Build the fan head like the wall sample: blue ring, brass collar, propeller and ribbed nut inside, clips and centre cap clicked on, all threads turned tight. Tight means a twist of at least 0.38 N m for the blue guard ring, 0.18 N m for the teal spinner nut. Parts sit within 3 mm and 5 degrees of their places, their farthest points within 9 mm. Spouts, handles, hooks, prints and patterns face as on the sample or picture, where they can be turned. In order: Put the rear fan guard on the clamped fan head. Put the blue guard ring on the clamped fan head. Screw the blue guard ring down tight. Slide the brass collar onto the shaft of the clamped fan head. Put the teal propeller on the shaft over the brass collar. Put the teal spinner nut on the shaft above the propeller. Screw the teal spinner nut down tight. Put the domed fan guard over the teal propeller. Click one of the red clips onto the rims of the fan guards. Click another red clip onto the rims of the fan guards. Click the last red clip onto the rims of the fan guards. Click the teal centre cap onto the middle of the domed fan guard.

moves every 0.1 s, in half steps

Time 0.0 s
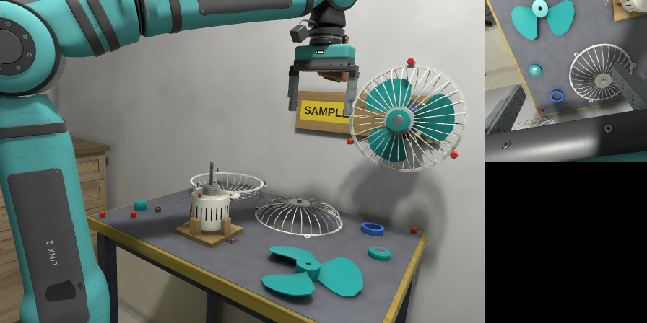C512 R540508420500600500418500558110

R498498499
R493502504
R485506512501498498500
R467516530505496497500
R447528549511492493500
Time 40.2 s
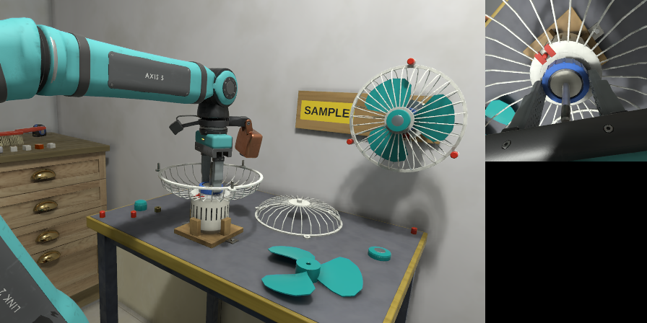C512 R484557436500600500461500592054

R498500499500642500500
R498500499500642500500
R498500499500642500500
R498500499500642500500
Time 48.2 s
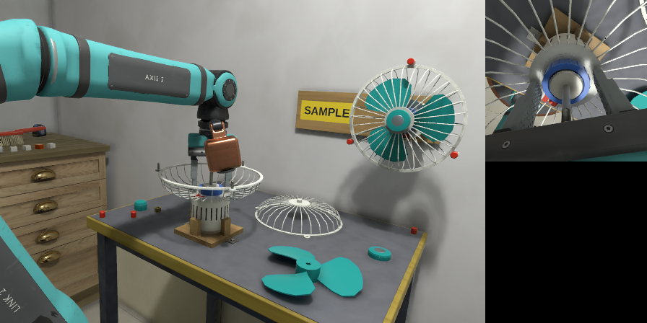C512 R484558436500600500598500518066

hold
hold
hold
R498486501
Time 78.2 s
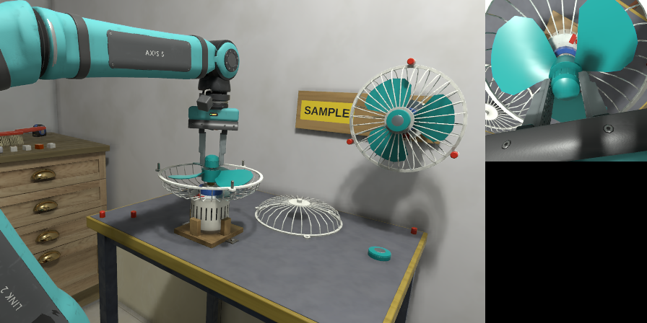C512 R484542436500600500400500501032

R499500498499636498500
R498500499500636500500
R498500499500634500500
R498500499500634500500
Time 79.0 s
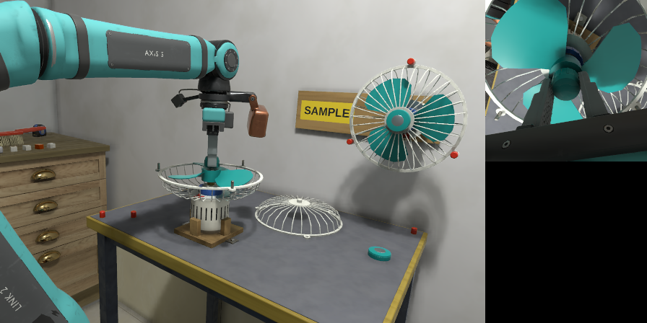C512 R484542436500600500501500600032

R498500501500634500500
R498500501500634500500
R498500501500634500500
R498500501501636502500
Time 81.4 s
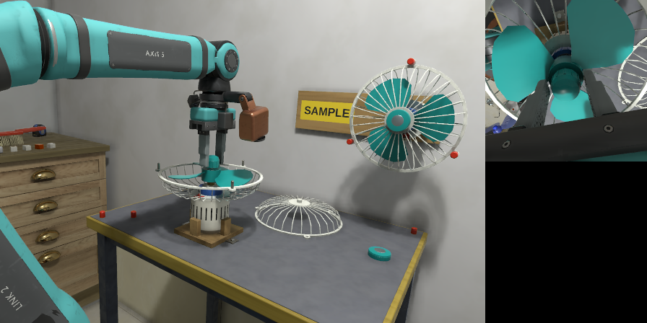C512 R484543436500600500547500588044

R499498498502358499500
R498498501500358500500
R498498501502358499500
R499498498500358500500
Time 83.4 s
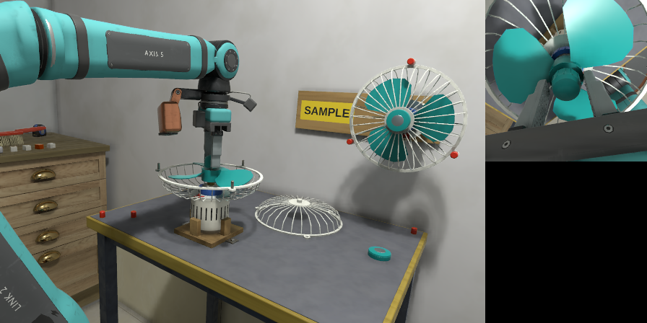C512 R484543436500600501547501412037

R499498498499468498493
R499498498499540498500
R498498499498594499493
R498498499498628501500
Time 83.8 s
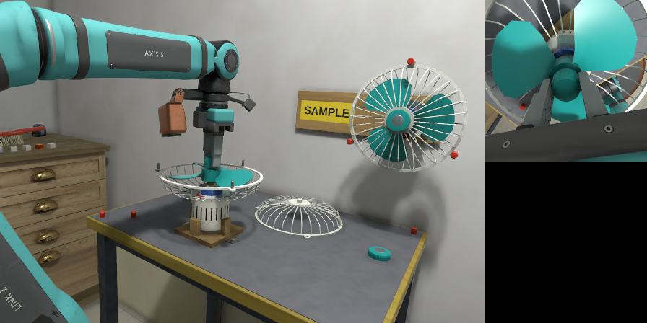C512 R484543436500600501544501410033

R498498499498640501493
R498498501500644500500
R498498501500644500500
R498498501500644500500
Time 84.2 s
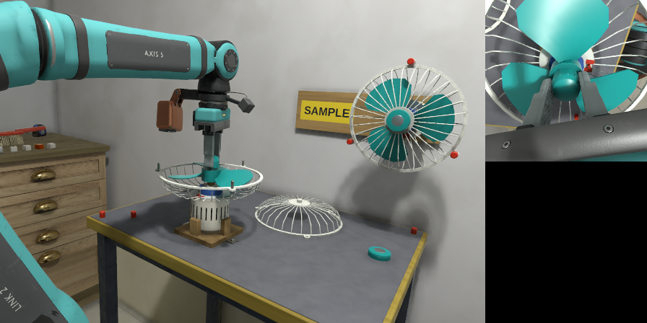C512 R484543436500600501465501406032

R498498501500642500500
R498498501501642502500
R498498501501642502500
R498498501501642502500
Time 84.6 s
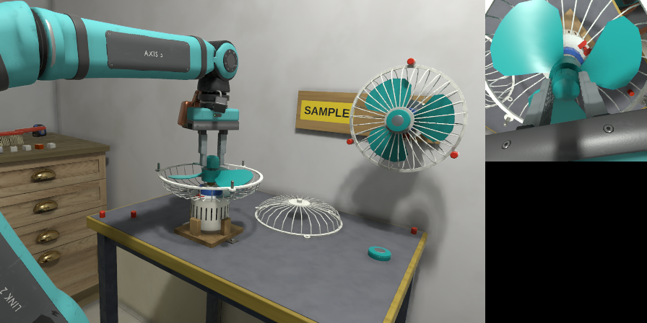C512 R484543436501600500407501462032

R498498501501642502500
R498498501501642502500
R498498501501642502500
R498498501501642502500
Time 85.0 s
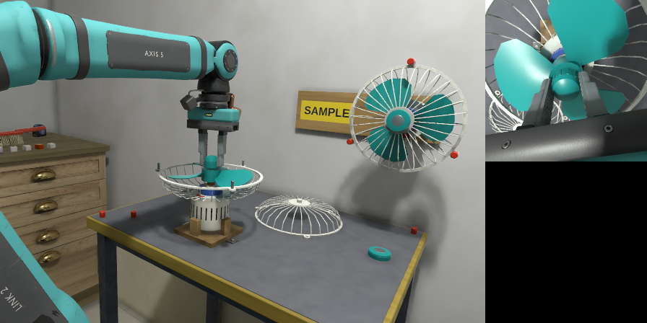C512 R484543436501600500406501533032

R498498501502644501500
R498498501502644501500
R498498501502642499500
R500498500502642499500
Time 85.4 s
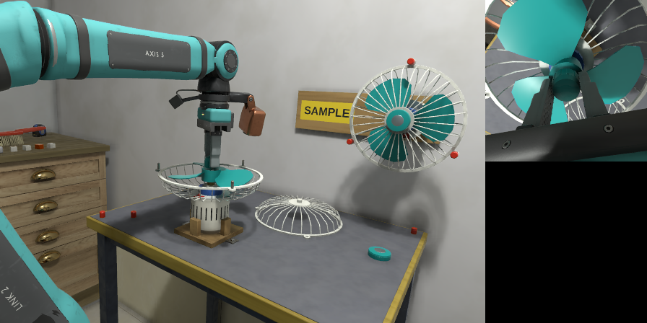C512 R484543436500600499470501595032

R500498500502642499500
R500498500502642499500
R500498500502642499500
R500498500502642499500
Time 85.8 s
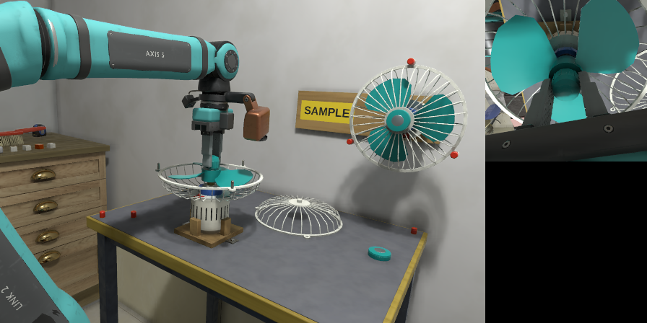C512 R484543436500600499550501587032

R500498500502644499500
R500498500501642498500
R500498500501642498500
R500498500499642498500
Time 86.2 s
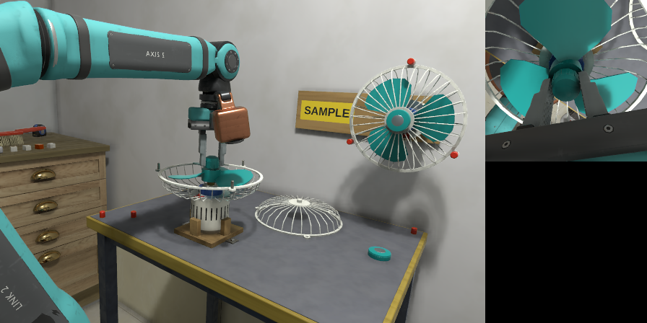C512 R484543436499600500597501522032

R500498500499636498500
R499498498499598498500
hold
hold
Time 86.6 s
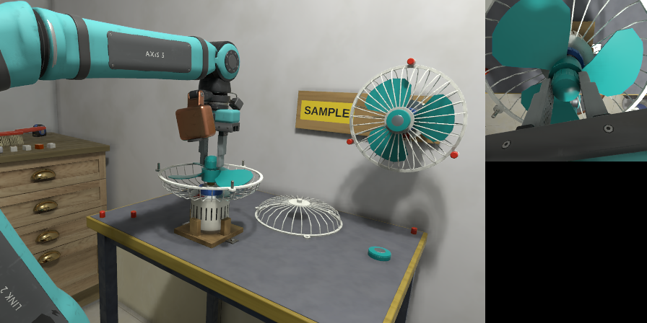C512 R484543436499600500592501461032

hold
hold
R498498499499500498500
hold
R498498499499496498512
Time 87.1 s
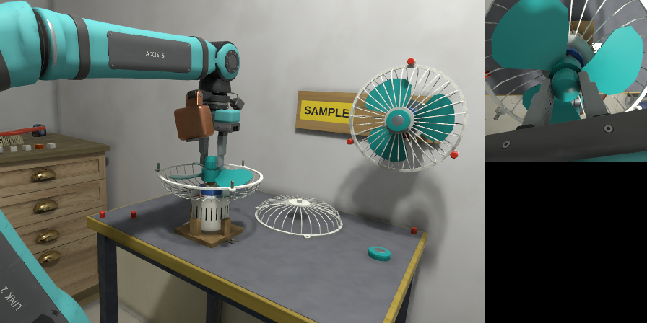C512 R484543436499600500592501460033

R498498499499490498500
R500498500499462498500
R500500500499422498500
R500500500500386500500
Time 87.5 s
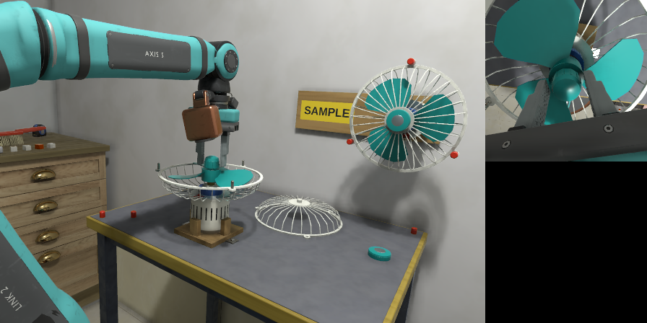C512 R484543436500600500599500486044

R499500498500366500500
R499498498500360500500
R499498498500358500500
R500498500500358500500
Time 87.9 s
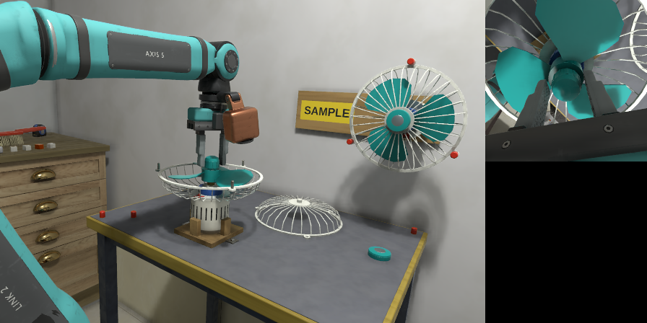C512 R484543436500600500579501562044

R500498500500358500500
R500498500502358499500
R498498499502358499500
R498498499502358499500
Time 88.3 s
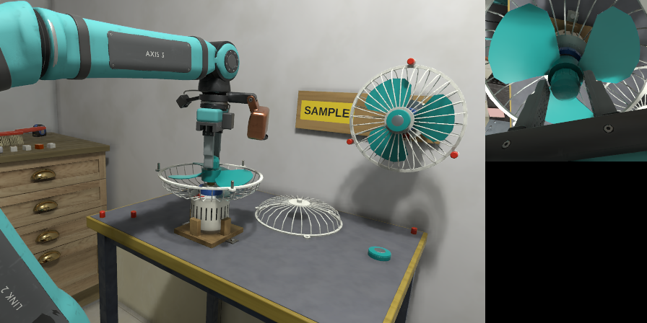C512 R484543436500600500508500600044

R499500498500358500500
R499500498500358500500
R499500498500358500500
R499498498502358499500
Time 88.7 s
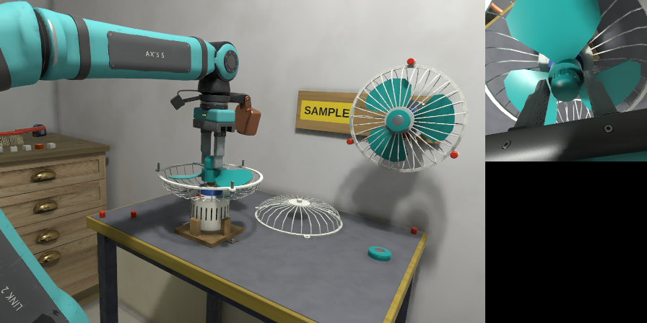C512 R484543436500600499432500574044

R500498500502358499500
R500498500500358500500
R500498500500358500500
R499498498500358500500
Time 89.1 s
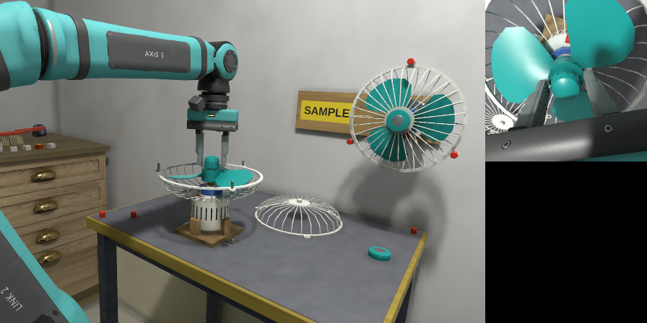C512 R484543436500600500401500510044

R499498498500358500500
R499498498500358500500
R500498500500358500500
R500498500500358500500
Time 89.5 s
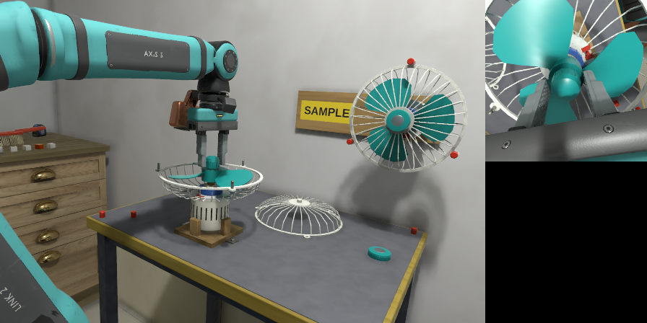C512 R484543436501600500432501427044

R500500500500358500500
R500500500498358501500
R500500500498358501500
R500498500498358501500
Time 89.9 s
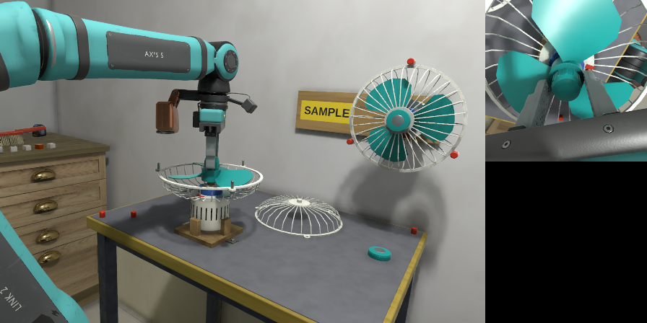C512 R484543436500600500508500400044

R498498499500358500500
R498498499500386500493
R498498499500436500500
R500498500500504500493
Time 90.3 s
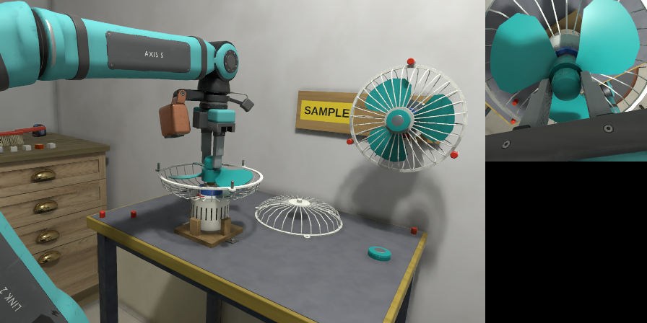C512 R484543436500600500562500421033

R500498500500570500500
R500498500500614500493
R500498500500636500500
R500498500500642500493
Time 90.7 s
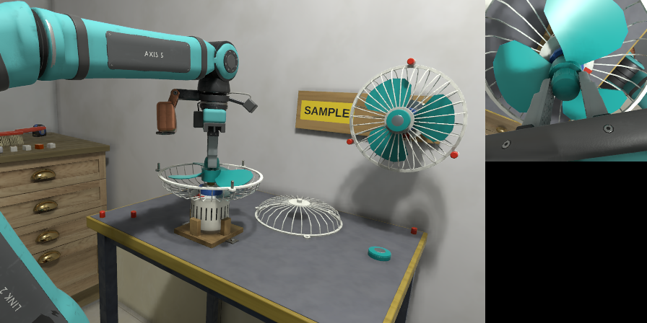C512 R484543436500600500505500400033

R500498500500644500500
R500498500500642500500
R500498500500642500500
R500498500500642500500
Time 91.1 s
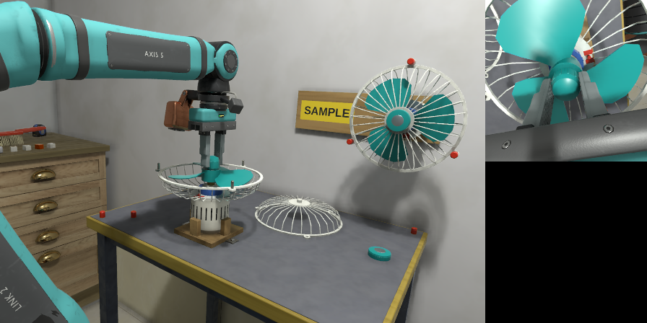C512 R484543436500600500430500428032

R500498500500642500500
R500500500500642500500
R499500498500642500500
R499500498500642500500
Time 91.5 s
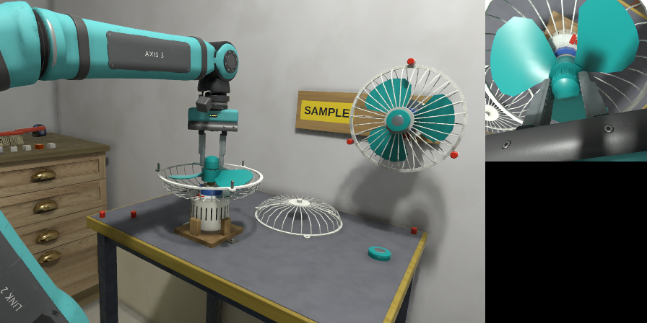C512 R484543436500600500400500503032

R498500499500644500500
R498500499500644500500
R498500499500642500500
R498500499500642500500
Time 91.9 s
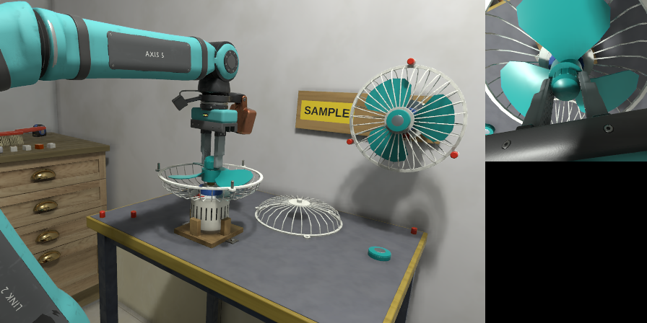C512 R484543436500600500427500569032

R498500499500642500500
R498500501500642500500
R498500501500642500500
R498500501500642500500
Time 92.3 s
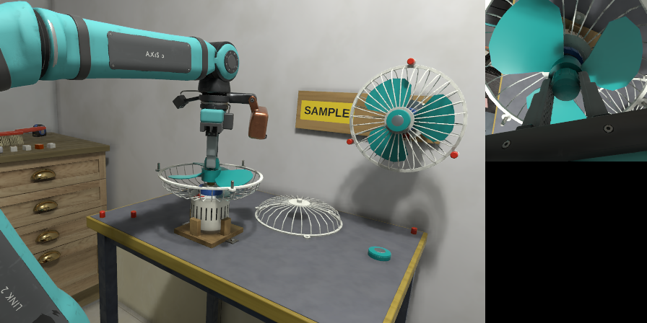C512 R484543436500600500511500599032

R498500501500642500500
R498500501500642500500
R498500501500642500500
R498500501500644500500
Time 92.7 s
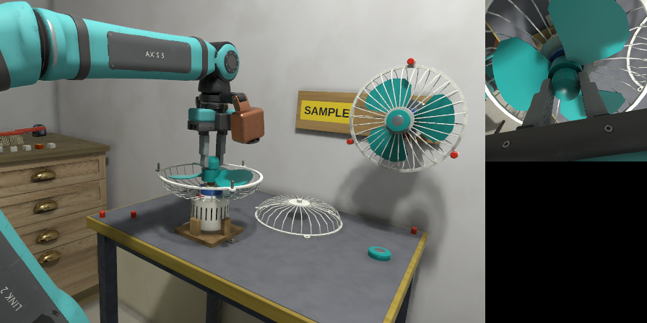C512 R484543436500600500574500567032

R498500501500644500500
R498500501500642500500
R498500501500642500500
R498500501500618500500
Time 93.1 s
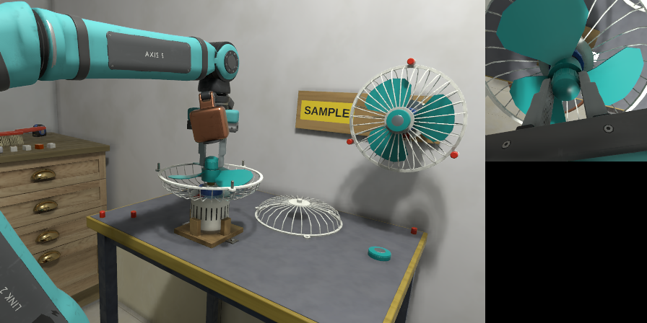C512 R484543436500600500598500481032

R498500501500574500500
hold
hold
hold
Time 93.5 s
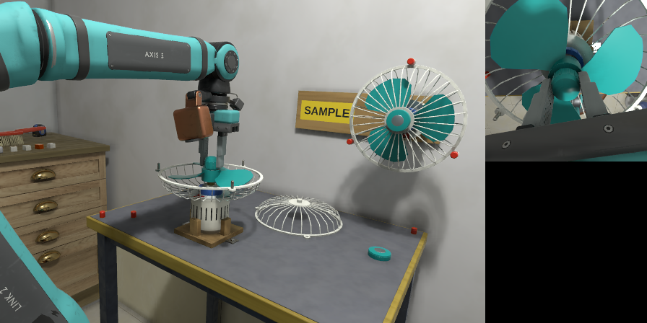C512 R484543436500600500591500459032

hold
R498500501500494500512
R498500501500480500500
R500498500500442500500
R500498500500402500500
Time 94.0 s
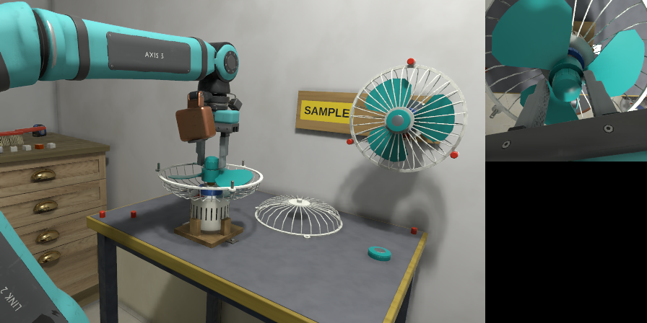C512 R484543436500600500595500469044

R500498500500372500500
R499498498500360500500
R499498498500358500500
R499498498502358499500
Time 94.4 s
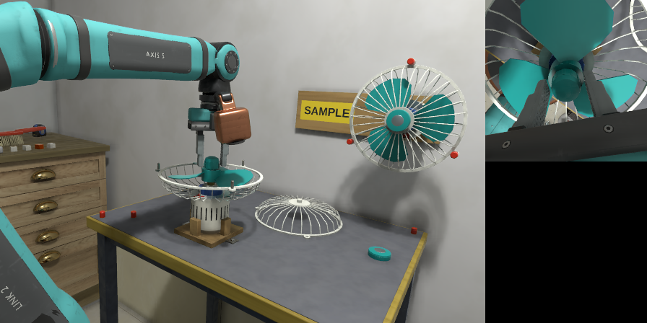C512 R484543436499600500590501544044

R499500498502358499500
R499500498502358499500
R499498498499358498500
R498498501499358498500
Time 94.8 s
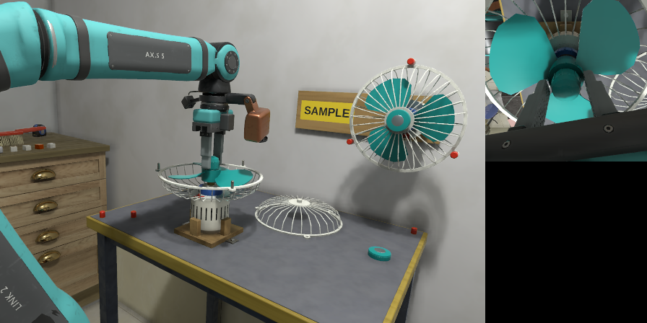C512 R484543436500600500529500596044

R498498501500356500500
R500498500502356499500
R499498498502358499500
R499498498502358499500
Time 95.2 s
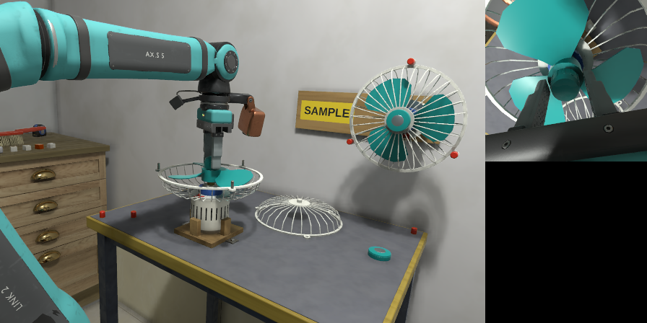C512 R484543436500600500449500586044

R499498498500358500500
R500500500500358500500
R500500500500358500500
R499498498500358500500
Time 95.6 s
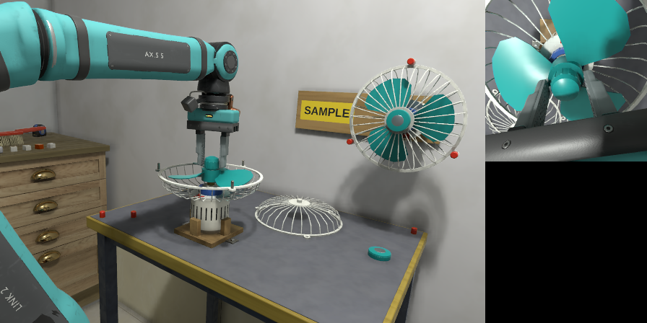C512 R484543436500600500402500520044

R499498498500358500500
R499498498500358500500
R500498500500358500500
R500498500500358500500
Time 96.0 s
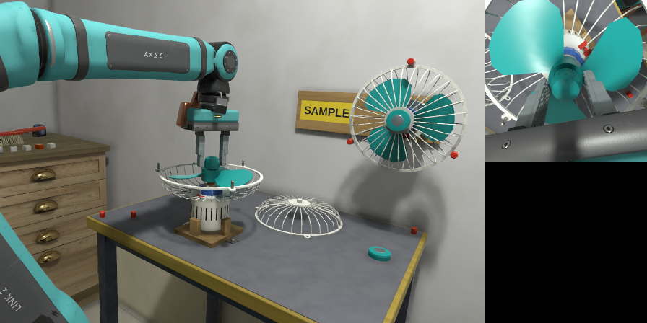C512 R484543436501600500419501442044

R500498500498358501500
R500500500498358501500
R500500500498358501500
R498500499500356500500
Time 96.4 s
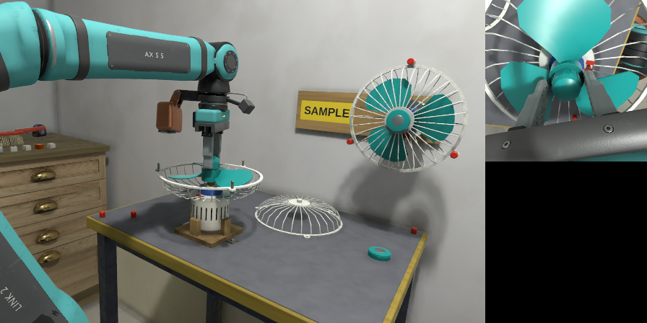C512 R484543436500600500488500401044

R498498499500356500500
R498498499500366500493
R500498500500410500500
R500498500500468500493
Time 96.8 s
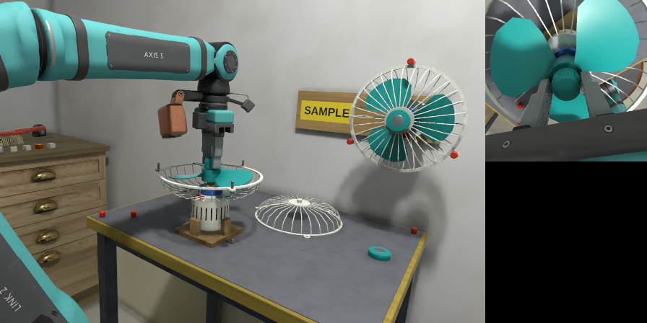C512 R484543436500600501559501420037

R500498500500540500493
R500498500500594500493
R500498500500628500500
R500498500500642500493
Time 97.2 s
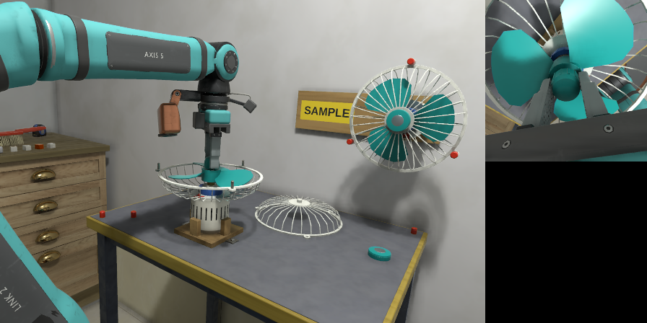C512 R484543436500600500526500404033

R500498500500644500500
R500498500500642500500
R500498500500642500500
R500498500500642500500
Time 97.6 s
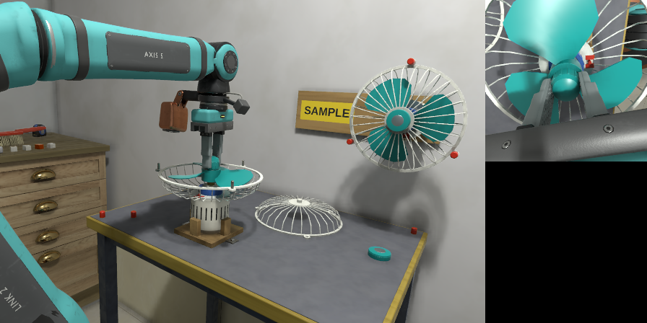C512 R484543436500600500447500415033

R500498500500642500500
R500498500500642500500
R500498500500642500500
R498498501500642500500
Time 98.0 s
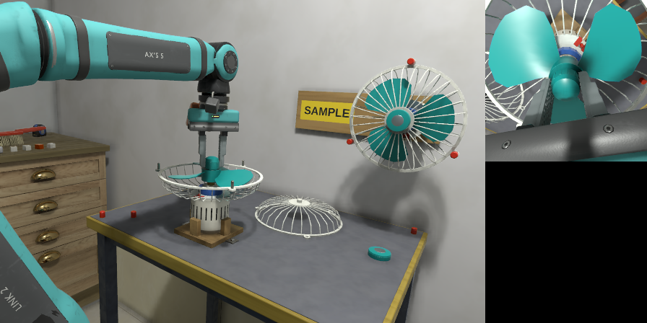C512 R484543436500600500402500482033

R498498501500642500500
R498498501500644500500
R498498499502644499500
R498498499502642499500
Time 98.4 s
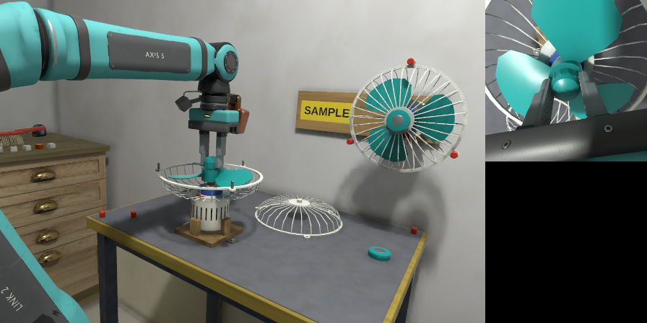C512 R484543436500600500420500560033

R498498501502642499500
R498498501500642500500
R498498501502642499500
R498498501502642499500
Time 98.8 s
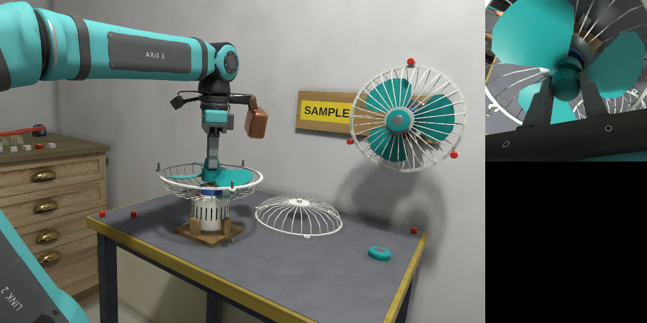C512 R484543436500600500490500600033

R498498501502642499500
R498498501500642500500
R498500501500642500500
R498500501500642500500
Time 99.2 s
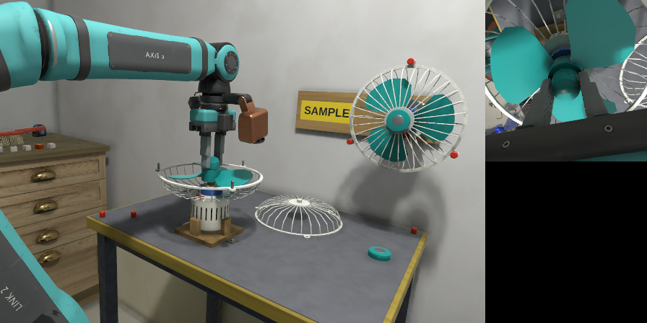C512 R484544436500600500566500575033

R498500501500644500500
R498500501500644500500
R498500501500642500500
R498500501500634500500
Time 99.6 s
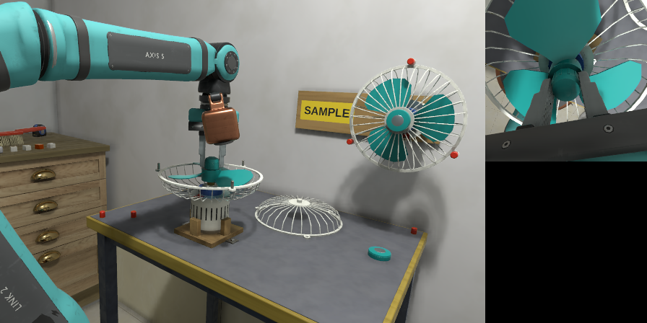C512 R484544436500600500600500501033

R498500501500596500500
R498498501500552500500
hold
hold
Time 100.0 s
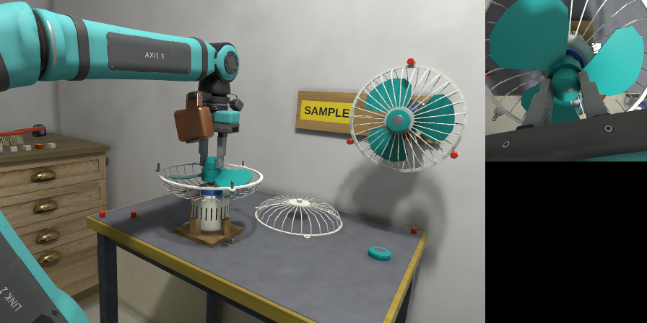C512 R484544436500600500592500460033

hold
hold
R498498501500494500512
R498498501500480500500
R500498500500442500500
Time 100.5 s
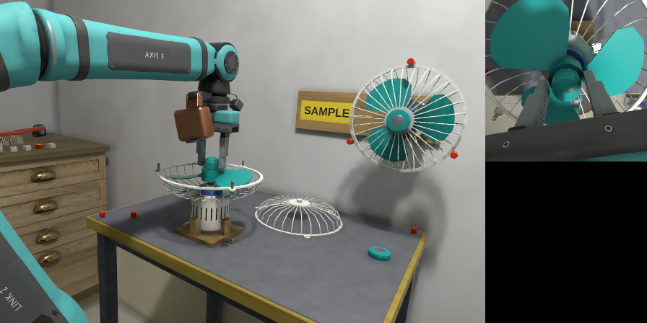C512 R484544436500600500592500461044

R499500498500402500500
R499500498500372500500
R499500498499360498500
R500498500501358498500
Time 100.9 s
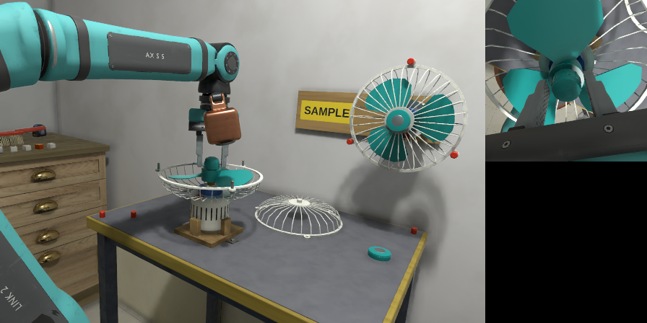C512 R484544436499600500597501525045

R500498500502358499500
R498498499500358500500
R499498498500358500500
R499498498500358500500
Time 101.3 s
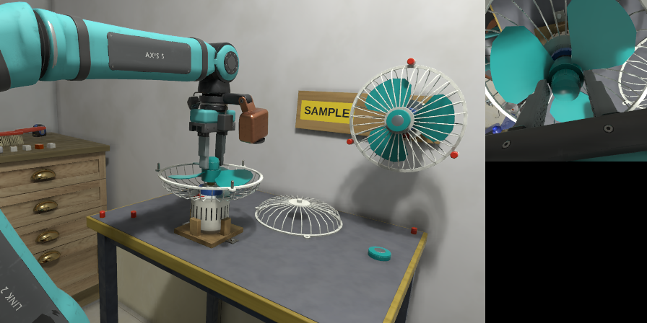C512 R484544436500600500556500583045

R499498498500358500500
R500498500502358499500
R500498500502358499500
R499500498502358499500
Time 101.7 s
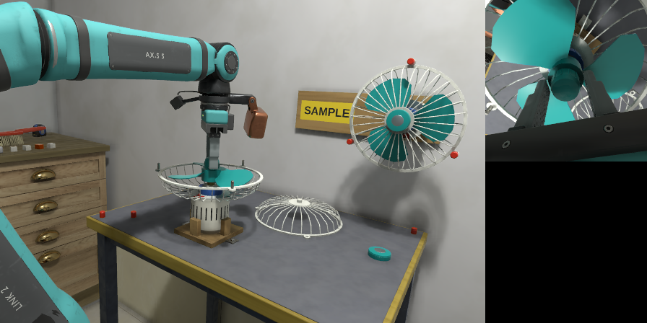C512 R484544436500600500467500595045

R498500499500358500500
R498500499500358500500
R500498500500358500500
R500498500500358500500
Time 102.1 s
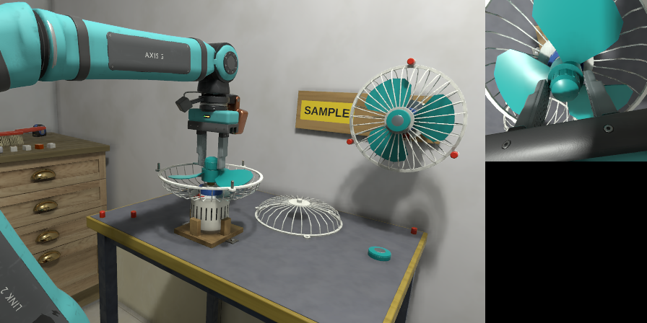C512 R484544436500600500408500540045

R500498500500358500500
R499498498500358500500
R499498498500358500500
R499498498500358500500
